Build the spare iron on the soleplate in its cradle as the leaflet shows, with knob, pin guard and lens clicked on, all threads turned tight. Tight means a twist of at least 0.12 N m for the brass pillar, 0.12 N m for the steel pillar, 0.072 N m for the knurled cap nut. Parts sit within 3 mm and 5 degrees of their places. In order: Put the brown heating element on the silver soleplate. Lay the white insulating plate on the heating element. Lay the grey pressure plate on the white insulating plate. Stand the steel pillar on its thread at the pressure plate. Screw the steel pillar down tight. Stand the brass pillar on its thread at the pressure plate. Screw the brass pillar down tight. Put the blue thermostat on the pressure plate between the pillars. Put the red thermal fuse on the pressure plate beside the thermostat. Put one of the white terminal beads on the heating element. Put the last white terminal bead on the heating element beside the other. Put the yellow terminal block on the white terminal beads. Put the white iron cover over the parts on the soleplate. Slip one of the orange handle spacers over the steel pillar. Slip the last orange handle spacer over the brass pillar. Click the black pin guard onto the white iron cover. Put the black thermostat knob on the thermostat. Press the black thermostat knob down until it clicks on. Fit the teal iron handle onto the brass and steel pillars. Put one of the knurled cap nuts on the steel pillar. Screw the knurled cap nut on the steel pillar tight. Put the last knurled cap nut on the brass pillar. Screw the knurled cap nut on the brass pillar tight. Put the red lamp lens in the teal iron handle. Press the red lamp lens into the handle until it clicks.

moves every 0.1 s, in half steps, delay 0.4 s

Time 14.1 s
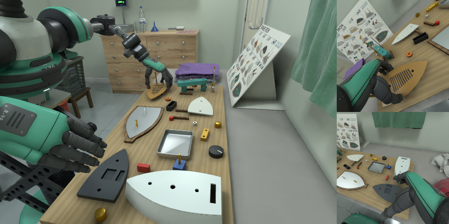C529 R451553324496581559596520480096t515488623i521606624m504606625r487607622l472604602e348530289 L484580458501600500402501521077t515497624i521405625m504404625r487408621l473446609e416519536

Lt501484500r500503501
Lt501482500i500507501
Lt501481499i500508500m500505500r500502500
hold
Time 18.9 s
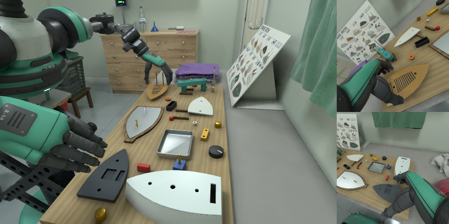C529 R452553324496581559596520480096t515488623i521606624m504606625r487607622l472604602e348530289 L484575458502600500402502521084t515503624i521404625m504403625r487403622l473403606e415517537

Ll500501501
L500502500
L500514500l500501501
L500528500l499499500
L500532502
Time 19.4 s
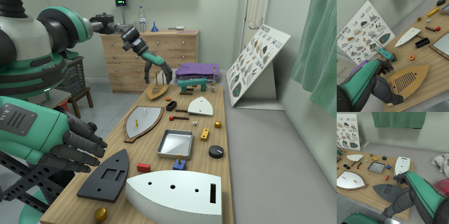C529 R452553324496581559596520480096t515488623i521606624m504606625r487607622l472604602e348530289 L484574458502600500402502520081t515501624i521405625m504405625r487404622l473404606e415518537

L500526502
L498514500
hold
hold
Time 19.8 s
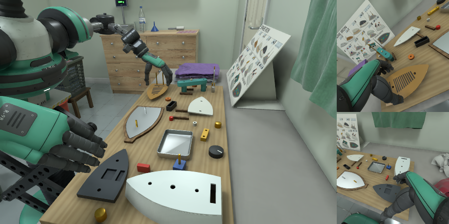C529 R452553324496581559596520480096t515488623i521606624m504606625r487607622l472604602e348530289 L484577458502600500402502520082t515501624i521405625m504405625r487404622l473405607e415518537

hold
L500496500
L500492500
L500488500
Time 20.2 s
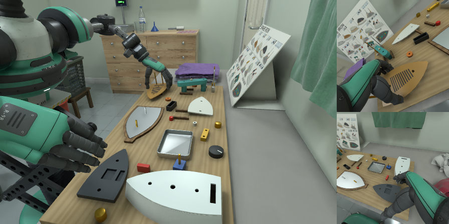C529 R452553324496581559596520480096t515488623i521606624m504606625r487607622l472604602e348530289 L484580458502600500402502520082t515502624i521405625m504405625r487404622l472405607e416519536

L500490500
L500492500
hold
hold
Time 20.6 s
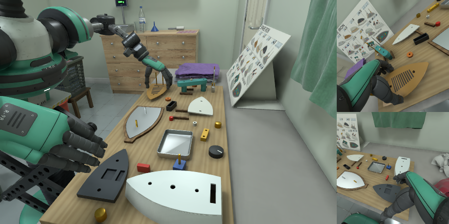C529 R452553324496581559596520480096t515488623i521606624m504606625r487607622l472604602e348530289 L484580458502600500402502520082t515502624i521405625m504405625r487404622l472405607e416519537

hold
L500510500
L498516500
L498512500
hold
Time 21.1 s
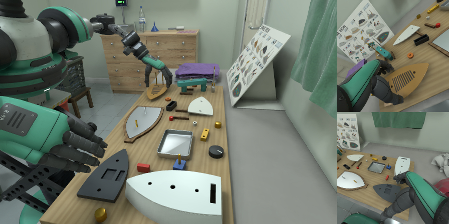C529 R452553324496581559596520480096t515488623i521606624m504606625r487607622l472604602e348530289 L484578458502600500402502520082t515502624i521405625m504405625r487404622l472405607e415518537

hold
hold
L500502500t500495500i500505500m500505500r500505500l500505502
hold
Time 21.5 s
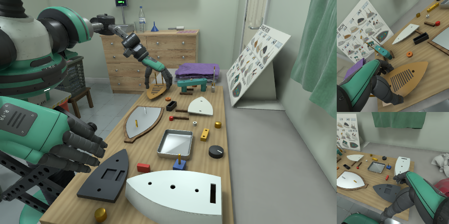C529 R452553324496581559596520480096t515488623i521606624m504606625r487607622l472604602e348530289 L484580458502600500402502520082t515502624i521405625m504405625r487404622l472405607e416519537

L500502500i500505500m500501500r500505500l500505502
L500504500t500494500i500499500m500499500r500505500l500505501
Lt500494500r501500500l500505500
Ll500504500
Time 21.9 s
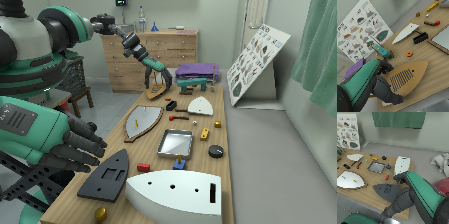C529 R452553324496581559596520480096t515488623i521606624m504606625r487607622l472604602e348530289 L484580458502600500402502520081t515501624i521406625m504405625r487405622l472405607e416519537

L500504500t500493500l500504500
Ll500505500
Lt500496500i500502500l500500501
L502502500t501489501i500506501m500503500l500493500
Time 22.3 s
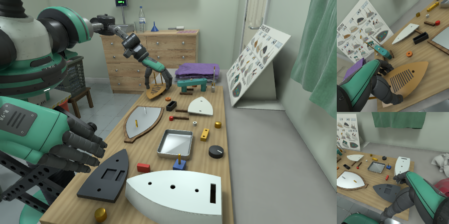C529 R452553324496581559596520480096t515488623i521606624m504606625r487607622l472604602e348530289 L484581458501600500402502520077t515499624i521407625m504406625r487409621l473413609e416519536

Lt501481500i500510501m500505500r500502500
Lt502475499i500512501m500506500r500503500l500496499
L502504500
Lt502475498i499512500m500504500r500503500l500502501
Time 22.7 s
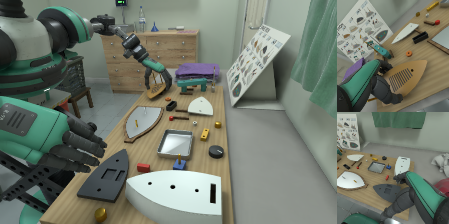C529 R452553324496581559596520480096t515488623i521606624m504606625r487607622l472604602e348530289 L484581458501600500402501520076t515497624i521407625m504406625r488408622l473417609e416519536

Li499512500l500503501
Lt502474498m500503500r500503500
Ll500502501
Lt501474498m500501500r500503500
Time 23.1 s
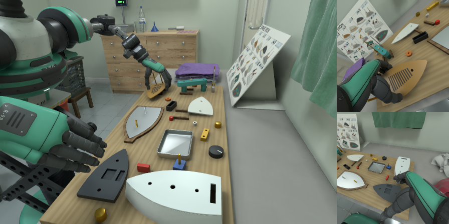C529 R451553324496581559596520480096t515488623i521606624m504606625r487607622l472604602e348530289 L484581458501600500402501520070t515496624i522410626m504411625r488409621l473410609e416519536

hold
hold
hold
hold
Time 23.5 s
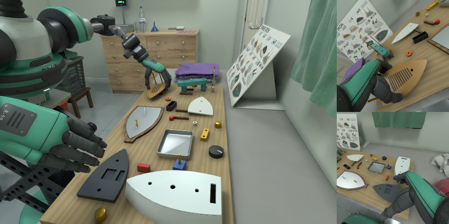C529 R451553324496581559596520480096t515488623i521606624m504606625r487607622l472604602e348530289 L484581458501600500402501520068t515496624i521411625m504414625r488410621l472410609e416519536

hold
hold
L502504500
hold
hold
hold
hold
hold
hold
L502502500
hold
hold
hold
L502504500
hold
Lt500474498i500510500m500501500l501502500
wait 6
L502502500t499487500i500505501r500501500l500501500
L502500500t500499500i500500501r500500501l500499500
L502498500t500501500i500499500m500499500r500499500
L500494500t500501500i500499500m500498500r500498500l500498499
L500486500t500502500i500498499m500497500r500497499l500497499
L500480500t500503500i500497500m500496500r500496500l500497499
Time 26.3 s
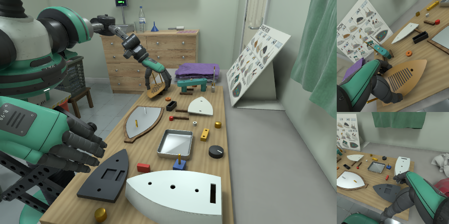C529 R452553324496581559596520480096t515488623i521606624m504606625r487607622l472604602e348530289 L484581458501600500402501520068t515496624i521411625m504415625r488411621l473411609e416519536

L500476500t500506500i500493500m500490500r500493500l499492497
L500478500t500504500i500495500r500495500
L500486500m500494500
hold
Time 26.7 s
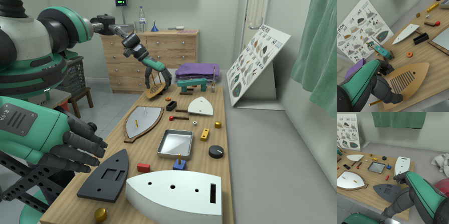C529 R452553324496581559596520480096t515488623i521606624m504606625r487607622l472604602e348530289 L484579458502600500402502520072t515498624i521410625m504413625r488409621l473410609e416519536

hold
hold
L498492500500498500500t500499500i500501500m500501500r500501500l500501500
L497486503500496500500
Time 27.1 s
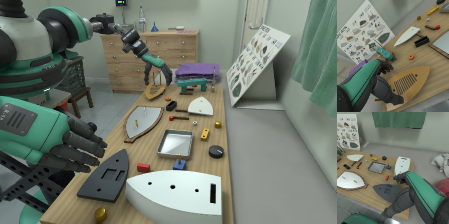C529 R452553324496581559596520480096t515488623i521606624m504606625r487607622l472604602e348530289 L484576458502600500402502520084t515503624i521404625m504404625r488403621l472403606e415518537

L497488503
Ll500501501
L500500498
hold
L498502500l500499500
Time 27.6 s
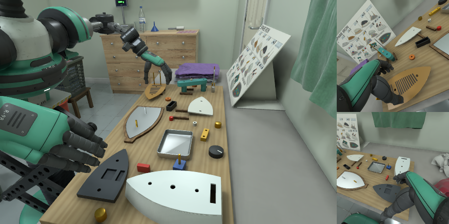C529 R452553324496581559596520480096t515488623i521606624m504606625r487607622l472604602e348530289 L484574458502600500402502519082t515502624i521405625m504404625r488404621l473404606e415517537

L492514502
L488528503500498500500
L490530502500496500500
L496526501
